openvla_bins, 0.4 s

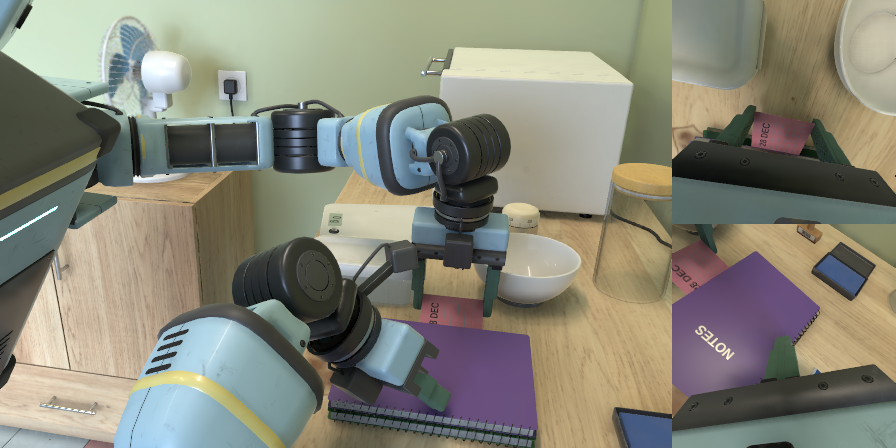R 98 171 626, 67 57 47, 57 2 -82, 0. L 149 99 803, 0 88 47, 98 9 -18, 76. Camera 440, 1 -92 -38

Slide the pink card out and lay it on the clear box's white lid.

128 128 128 128 128 128 0 136 109 130 168 130 120 174
